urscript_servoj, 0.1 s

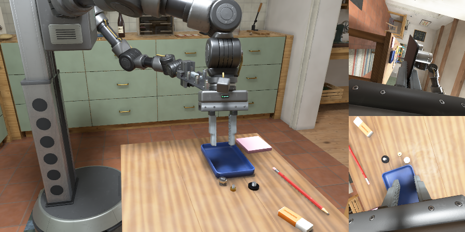R joints 101 61 -128 52 -70 4 0, 473 -754 86, -4 -30 -95, -99 11 1, 34. L joints 34 -12 -42 64 -32 1 -74, 548 -269 107, 27 -96 -1, 0 -1 100, 3. Torso joints 734. Camera 248 -1312 396, 17 91 -38, 98 -19 0
servoj([1.7571, 1.0643, -2.2410, 0.9091, -1.2151, 0.0727, -0.0081]) # right
rq_move(177) # right
servoj([0.5945, -0.2106, -0.7269, 1.1162, -0.5669, 0.0165, -1.2992]) # left
rq_move(248) # left
set_torso([0.734])

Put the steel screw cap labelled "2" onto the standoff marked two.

servoj([1.6496, 1.0252, -2.2234, 0.6747, -1.1721, 0.1734, -0.1239]) # right
servoj([0.5938, -0.2094, -0.7260, 1.1222, -0.5648, 0.0247, -1.2961]) # left
rq_move(255) # left
set_torso([0.732])
